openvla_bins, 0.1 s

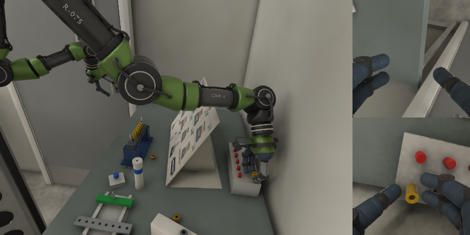R 245 179 634, -2 86 50, -16 -50 85, 22, tips 0 -20 146, 12 19 147, -12 19 147. L -323 -132 1004, 49 68 54, -86 31 40, 50, tips 0 34 146, 12 -33 147, -12 -33 147. Base. Camera 533, 2 -88 -47

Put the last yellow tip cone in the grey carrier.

128 128 128 128 128 128 25 128 129 128 128 127 128 128 128 128 128 128 128 128 128 128 102 128 128 128 128 128 128 128 128 128 128 128 128
